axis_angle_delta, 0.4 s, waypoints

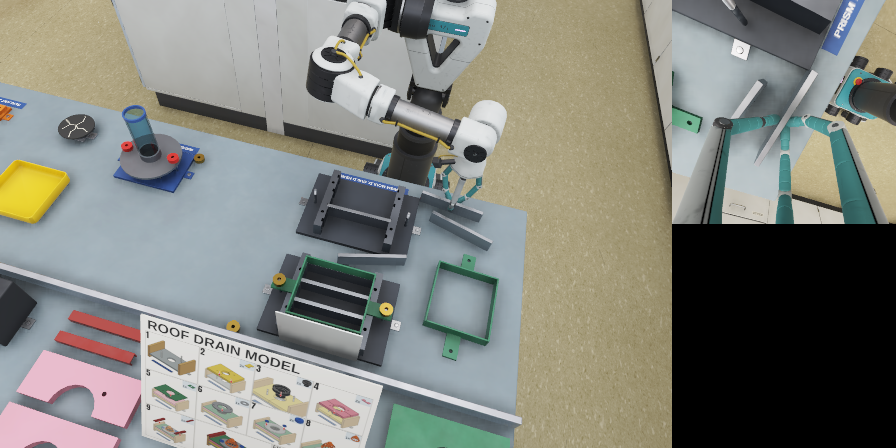R 452 131 879, 0 0 -100, -99 14 0, 4, tips 0 -13 199, 4 5 198, -4 5 197. Base. Camera 1268 -13 1861, -55 -11 -83, -27 96 5

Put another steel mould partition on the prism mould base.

position: 0.0 -0.1 0.6; gripper: 2.6; thumb: 0.0 2.3 -1.0; index: -2.5 -1.7 -1.4; middle: 2.4 -1.6 -1.3
base: 0.0 0.0 0.0
